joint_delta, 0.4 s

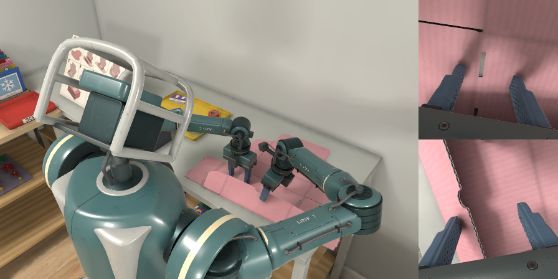R joints 94 31 -105 93 -82 63 -31, 495 -75 55, 6 25 -97, 100 0 6, 70. L joints 78 19 -87 78 -101 86 58, 517 65 15, 1 0 -100, 0 -100 0, 56. Torso joints 328. Base. Camera -253 -480 882, 60 53 -60, 65 -76 -2

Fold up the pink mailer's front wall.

R465479493446487478469499 L493498497489501494489501 T499 B500500500
